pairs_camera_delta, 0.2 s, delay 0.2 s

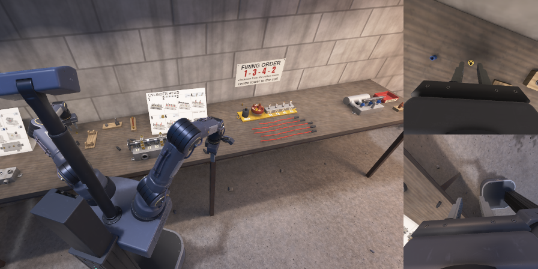R 65 119 1125, 2 74 68, -27 65 -70, 40. L -940 -48 1527, -8 60 80, 89 -32 32, 30. Base. Camera 1037, -2 -73 -68

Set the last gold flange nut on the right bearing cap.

R: position x=+0 y=+0 z=+0 rotation rx=+0.0 ry=-0.1 rz=+0.1 | L: position x=+3 y=+2 z=+1 rotation rx=+0.0 ry=+0.1 rz=+0.2 | base forward=+0 left=+0 turn_left=+0.0
